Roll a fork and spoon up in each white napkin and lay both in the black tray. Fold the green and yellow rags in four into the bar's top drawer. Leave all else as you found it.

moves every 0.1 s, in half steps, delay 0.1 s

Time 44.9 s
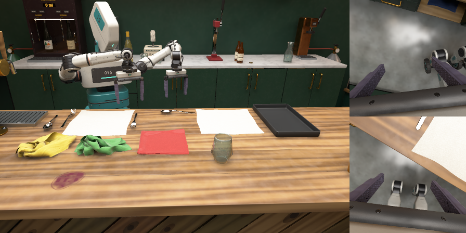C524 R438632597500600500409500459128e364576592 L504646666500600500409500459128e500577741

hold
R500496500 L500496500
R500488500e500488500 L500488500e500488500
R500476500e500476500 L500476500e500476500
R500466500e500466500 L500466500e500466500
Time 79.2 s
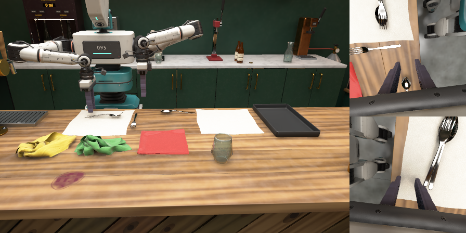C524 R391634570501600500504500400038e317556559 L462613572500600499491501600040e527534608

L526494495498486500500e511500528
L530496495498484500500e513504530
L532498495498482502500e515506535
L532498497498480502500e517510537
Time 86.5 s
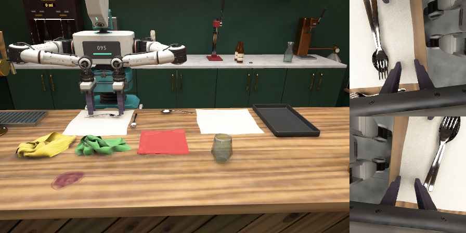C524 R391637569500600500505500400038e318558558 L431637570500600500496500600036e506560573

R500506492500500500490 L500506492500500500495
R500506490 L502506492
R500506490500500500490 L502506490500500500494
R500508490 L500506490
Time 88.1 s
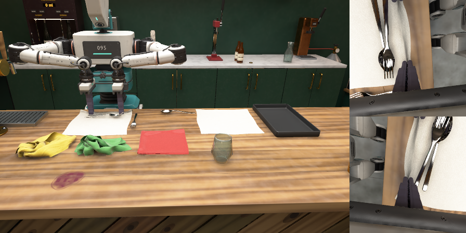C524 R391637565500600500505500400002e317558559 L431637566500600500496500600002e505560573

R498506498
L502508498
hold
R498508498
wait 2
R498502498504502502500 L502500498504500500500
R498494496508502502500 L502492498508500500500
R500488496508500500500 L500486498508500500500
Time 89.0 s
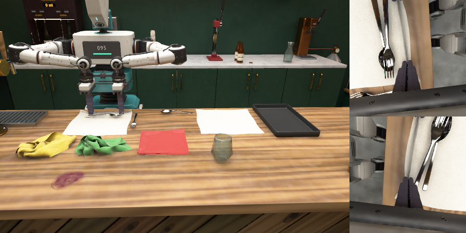C524 R391637565500600502504502400002e317558559 L431637566500600502496498600002e506561573

R500484496508500500500 L500484496508500500500
R500484494508500500500 L500484496508500500500
R500486492510500500500 L500486494510500500500
R498486492514502502500 L500486492514500498500
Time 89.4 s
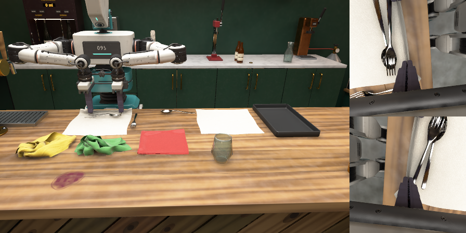C524 R391633564500600509504509400002e317558559 L431633565499600509496491600002e505560573

R498484490516502503500 L500484490516500499500
R500484488516500501500 L500484488518500501500
R500486486518500501500 L500484486518498501500
R501488484518500501500 L501488484518498501500
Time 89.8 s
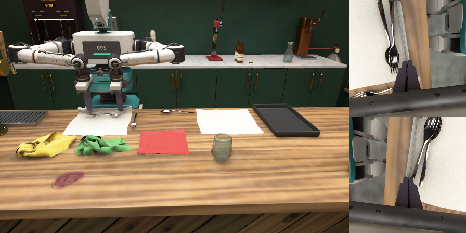C524 R391630561499598521503521402002e318558558 L431630563499598522496478598002e503559572

R501490484518500501500 L501490482518500501500
R501494482518500501500 L503494482518500501500
R501496482518500501500 L503498482516500501500
R501498482518500501500 L501498482516500501500
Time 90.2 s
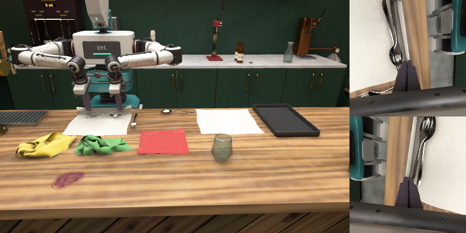C524 R391628557498594535503535406002e321560557 L432628559499594535496465594002e500561570

R501498482516500503500e524506493 L501498482518500501500e476502485
R501498482516500503500e526502493 L501498482518500501500
R501498484518500501500 L501498484516500501500
R501500484516500501500 L500500486514500500500
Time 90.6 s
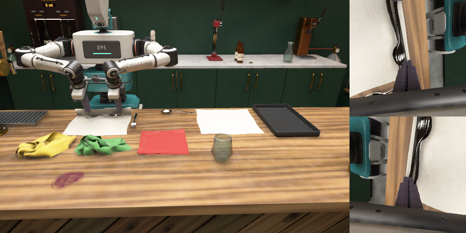C524 R392627553497588547503547412002e326562556 L432627555498588548496452588002e495562567

R500500486512500500500 L500500486512502500500
R500502488510500500500 L500502486512502500500
R500502488510500500500 L500502488512500500500
R500504488512500500500 L500504490512500500500
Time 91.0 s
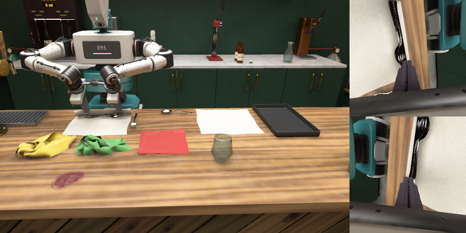C524 R392627550498583556503556417002e331565556 L432627552498583556497443582002e489564565

R500504490512500500500 L500504490510500500500
L500502494
hold
L500500502500500500500
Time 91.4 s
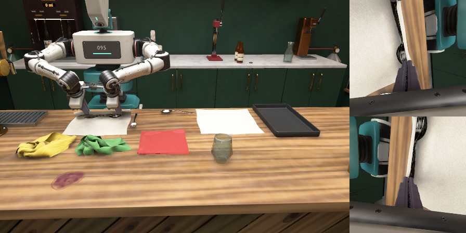C524 R392628549497579561503561421002e336567555 L432628550497579561497439579002e485566563

L500500500
hold
R500500500502500500500
hold
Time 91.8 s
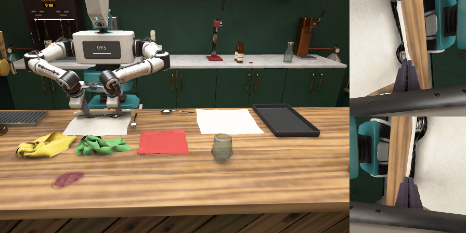C524 R392628549497579561503561421002e336567555 L432628550497579561497439579002e485566563

hold
hold
hold
hold
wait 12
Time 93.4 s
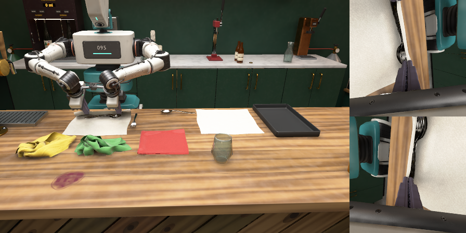C524 R392628549497579561503562421002e336567555 L432628550497579561497439579002e485566563

hold
hold
hold
hold
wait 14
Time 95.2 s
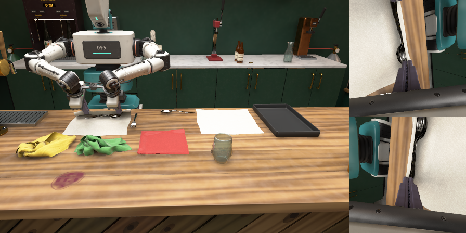C524 R392628549497579561503562421002e336567555 L432628550497579561497439579002e485566563

hold
hold
hold
hold
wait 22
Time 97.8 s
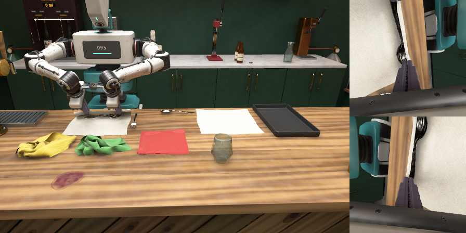C524 R392628549497579561503562421002e336567555 L432628550497579561497439579002e485566563

hold
hold
hold
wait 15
R500504494 L500502496
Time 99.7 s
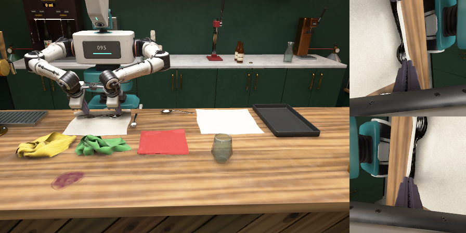C524 R392628549497579561503562421002e336567555 L432628550497579561497439579002e485566563

R500510490 L500502492
R500512490 L500502490502500498500
R500510490 L500502490
R500510490 L500502492
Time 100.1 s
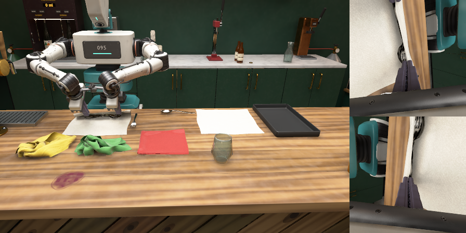C524 R392630547497579562503562421002e338568555 L432628549498579562497438578002e484567563

R500510490 L502502492
R500506494 L502502494
hold
L500500500
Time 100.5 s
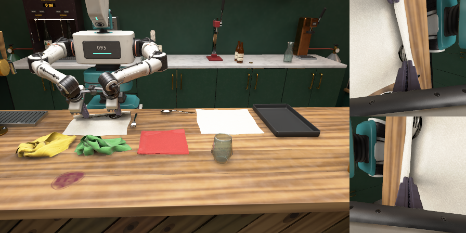C524 R392631545497579562503562421002e340569555 L432629547498579562497438578002e482567562

hold
R500500500502500500500
R500500500502500500510 L500500500500500500510
R500498500500498500509 L500496500500500500509e500490500
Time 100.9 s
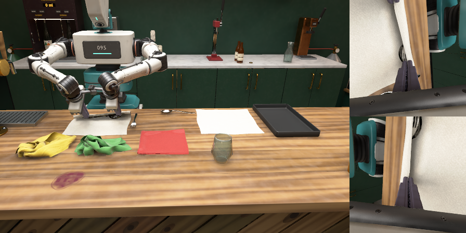C524 R392631545497578562503562422002e340569555 L432629547498579562496438579002e482567562

R500496500500498500520 L500492500500500502520e506484502
R500496500 Le502490500
L500496500
hold
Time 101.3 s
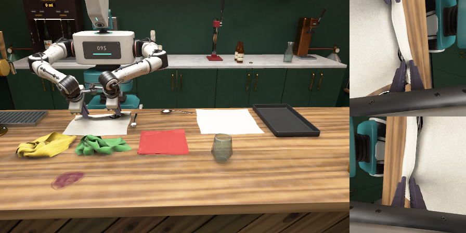C524 R392631545497578562503562422011e340569555 L432627547497579562497438579011e483565562

hold
hold
R500498500
R500496496498500500500 L500496494496498500500
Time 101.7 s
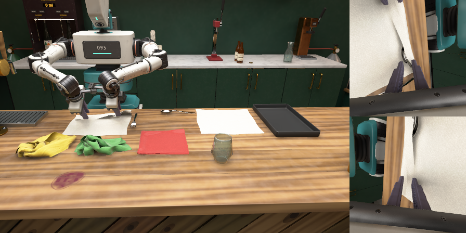C524 R392631545497578562503562422022e341569555 L432627547497579562497438579022e482565562

R502492488494500498503 L500494488494498500503
R503486482494500498500 L501488482494500500500
R501484478494500500504 L501486478494500500500
R501482476494500500500 L501484476494500500500
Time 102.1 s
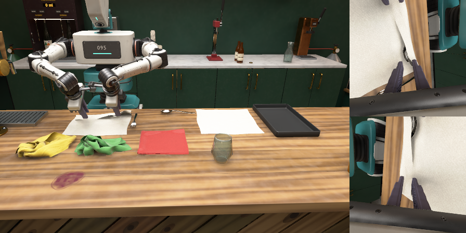C524 R392628542498581559504559420022e341567555 L432625544497581559496441581025e482563562

R501482476492500500500 L501484476492500500503
R501484476488500500500 L501488476488500500500
R501488476482500499504 L501490476482500499500
R501488476478500499500e480470499 L503490474478500499500
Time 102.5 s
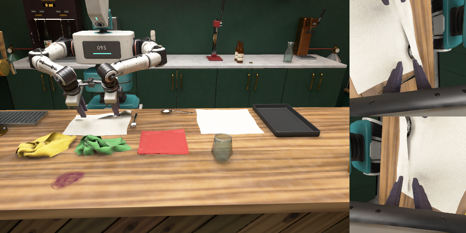C524 R393625537498585553504553415030e342564555 L432623539497585552496448585028e481561562

R501486476478500499500 L503490474478500499504
R501488476480500499500 L501492476480500499500
R501490476480500499500 L501492476482500497500
R500492486 L501496484488500500500
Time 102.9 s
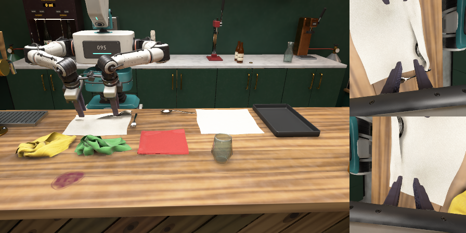C524 R393622532498592538505538408030e338558555 L433620533498593538496462593032e485557563

R500496496496500500503
hold
hold
hold
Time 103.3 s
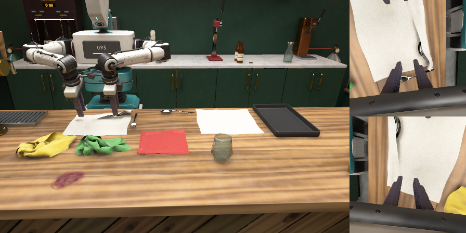C524 R393621530498594534504534406030e336557555 L433620532498594534496466594032e486556564

hold
hold
hold
R501510480492500500500 L501508480492500498500e498492502
R501518460484502499500 L501518458484500497503
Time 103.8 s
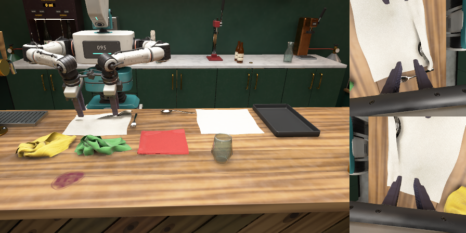C524 R393622530498594534504534406033e336557555 L433620532498594534496466594032e486556564

R500520456480502499503 L502522452480502499500
R501522460480500497500 L501524458480502499505
R501522464480500497500 L501522462480500499500
R501520466480500499505 L499522464480500499500
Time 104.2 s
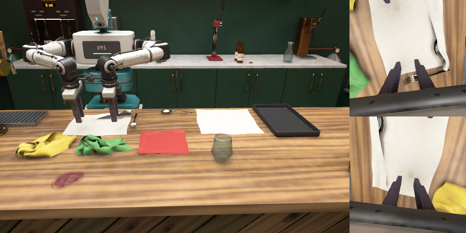C524 R393626521500598520504520402033e336557555 L433625522499598519496480598037e485555563

R501520470480500499500e488494502 L501522468480500499500
R501520474482500499500 L501520472482500499500
R501516478486500500500 L501518478486500500500
R501518484492500500500 L501520482492500500500
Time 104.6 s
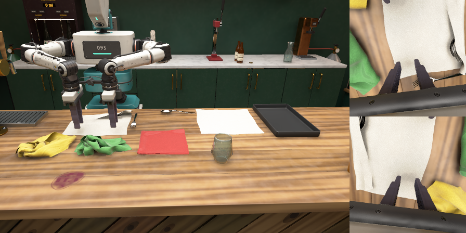C524 R393631514500600506504506400038e334557555 L433630515500600506496494600037e486557564

R500518486496500500500 L502520486496500500500
R502518488496500500500 L500520488496500500500e498500500
R502518490494500500500 L500520490494500500500
R500516494 L500516492
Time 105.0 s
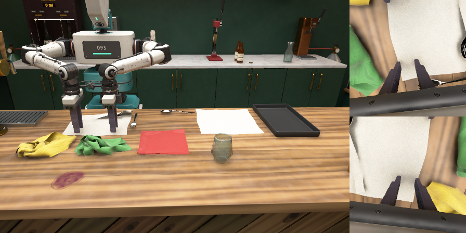C524 R394635511500600502504502400038e334559555 L434634512500600502496498600037e486558564

R498510496 L500510496498500500500
hold
L500500502
hold
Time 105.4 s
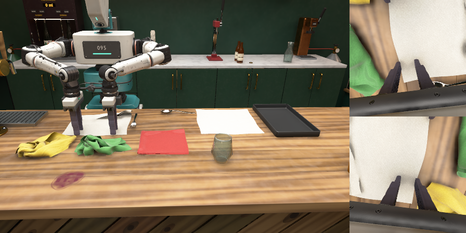C524 R393636510500600501504501400038e334560555 L434636511500600500496500600037e486559563

L500500500
R500504500 L500502500
R500506500 L500506500
R500508500 L500508500
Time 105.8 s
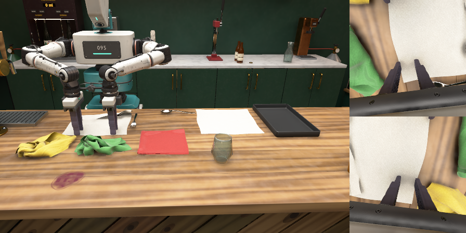C524 R393637510500600501504501400038e334560555 L434636511500600500496500600037e486559564

R500510500 L500506500
R500514502 L500506500
R500514502500500500500 L500508498
L500510498
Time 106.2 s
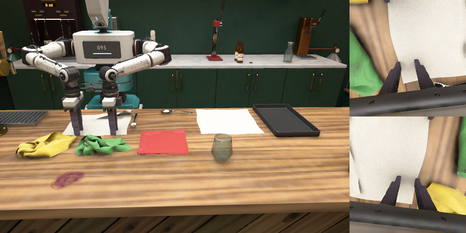C524 R394637510500600500504500400038e334560555 L434637511500600500496500600037e486559563

R500512502
hold
R500512502502500500495 L500510500500500500496
hold
R500510502 L500508500
hold
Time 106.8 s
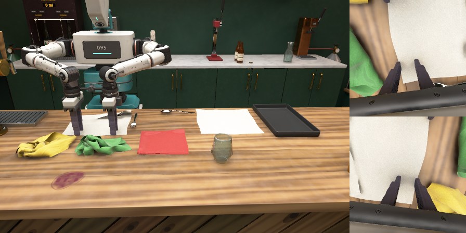C524 R394637510500600500504500400038e334560555 L434637511500600500496500600037e486559564

hold
R500512502 L500506500500500500497
hold
hold
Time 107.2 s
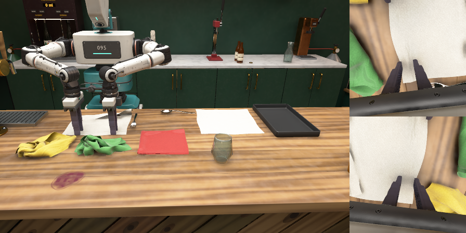C524 R394637511500600500504500400033e334560555 L433637511500600500496500600030e486559564

R500510502502500500495 L502508500502500500497
R500510504 L502508502
R500512506502500500490 L502508504500500500495
R500512508 L502510506
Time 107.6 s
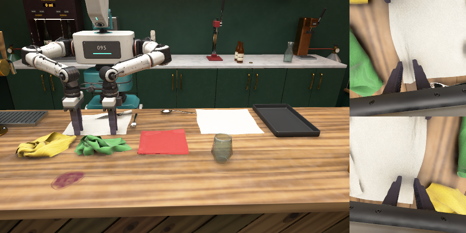C524 R394637511500600500504500400030e334560555 L433637512500600500496500600027e486559564

R498512510502500500494 L500510506502500498494
R498512512 L500508508502500498500
R498512510502500500494 L500508510500500500495
R500512510 L502508510
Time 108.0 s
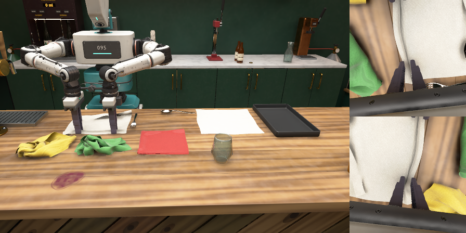C524 R394637512501600499504499400017e333560555 L433637513501600500496500600016e487559564

R500512510502500500497 L502508508502500500497
R498512510 L500510506
R498512508502500500495 L500508506502500500495
R498512508 L500510506
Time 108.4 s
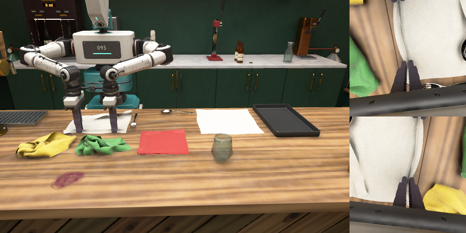C524 R394637513501600499504499400007e331560555 L433637514500600499496501600007e488559564

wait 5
R498510504
L502508502
hold
hold
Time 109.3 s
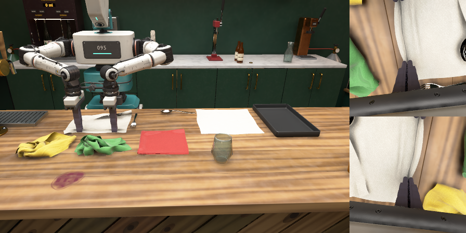C524 R394637514501600499504499400002e331560556 L433637515500600500496500600002e489559564

R498498506502500502500 L502496506
R498486508 L500482512
R500474510502500502500 L500470514
R500468514 L499468518
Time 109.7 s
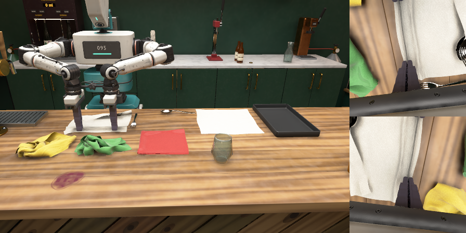C524 R393635515500600500504500400002e331559556 L433635516500600500496500600002e490558565

R499468516 L499470520498498498500
R499470520498500500500 L499470522
R499470526496500500500 L499472528498500500500
R499470532494500500500 L499472532496502500500
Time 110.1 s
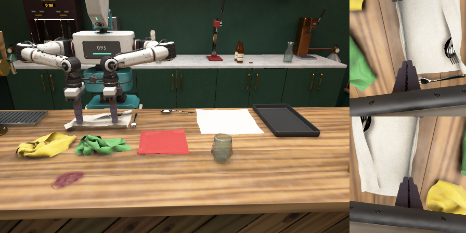C524 R393628519500600499504499400002e329556556 L433628521501600499495501600002e492555566

R499474536496500500500 L499472536496500500500
R499476538496500500500e482476507 L499476538496500500500e520478513
R497480542 L499480540496500500500
R498482544496500500500 L498482544496500500500
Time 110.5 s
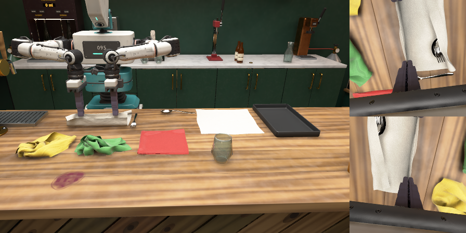C524 R393622527500600495504495400002e324551558 L433622529501600494496506600002e497550569

R498484546496500500500 L498484546
R498484550496500500500 L498486550498500500500
R498488550 L498488550496500500500
R498492550498500502500 L498492550496500500500
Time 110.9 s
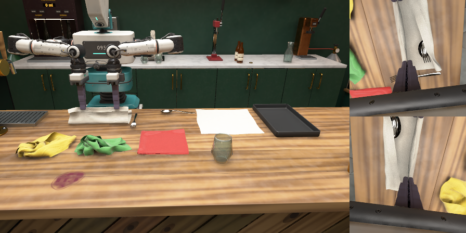C524 R393619538500600491504491400002e319548559 L432618540501600491496509600002e501548572

R498498550498500502500 L498498550498500500500
R498502550498500500500e492488506 L496504548498500500500e506490506
R496506548498500500500 L496506548498500500500
R496510548498500500500 L498508548498500500500
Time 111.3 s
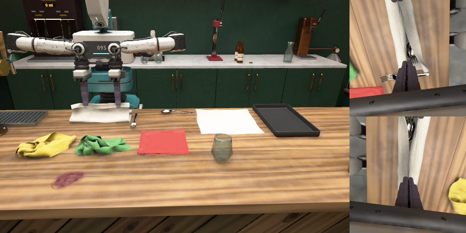C524 R392618549500599489504489401002e318546560 L432618551501599488496512599002e504546574

R498510546498500500500 L498512546498500500500
R499512542498500500500 L499514542
R499514540 L499516540
R499518538 L499518538500500500500
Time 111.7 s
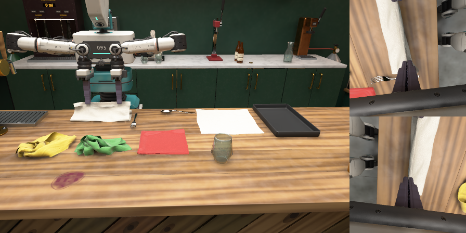C524 R391621559500599487504487401002e317545560 L431621561501599487496513599002e505546575

R499522534 L499522536
R499526532 L499526534
R499528530 L499526530
R499526526 L499526524
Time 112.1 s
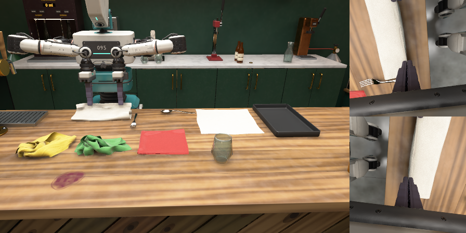C524 R391626567500599487504487401002e318547560 L431626568501599486496514599002e505548574

R499522520 L499524520
R499522518e506506496 L497522518
R499522516e506506496 L500520514
R500520514e504508496 L500520512
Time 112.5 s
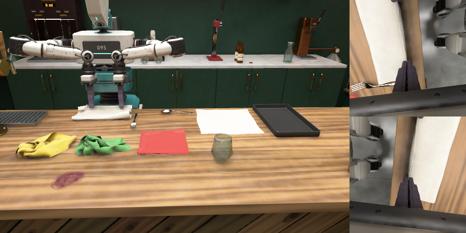C524 R391631571500599487504487401002e320549559 L431631573501599487496513599002e504551573

R500518510e508506498 L500520510
R500518506e506508498 L500518508e494504496
R500510504
L500502500
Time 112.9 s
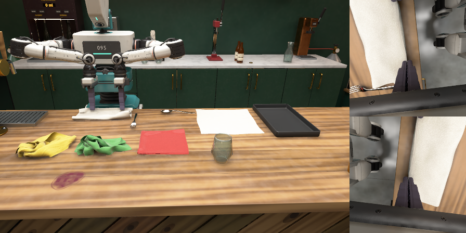C524 R391635573500599488504488401002e322551558 L431635575501599487496513599002e503553572

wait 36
R500500500500500500510 L500500500500500500510
hold
hold
hold
